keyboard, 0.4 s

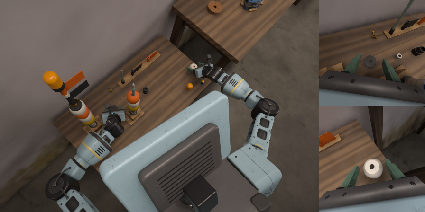R 363 1040 618, -32 71 62, 89 0 46, 75. L -123 1034 318, -14 72 68, 98 1 19, 62. Base. Camera 1698, 12 94 31, 99 -13 0

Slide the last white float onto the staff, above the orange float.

R> a1 f23 w2
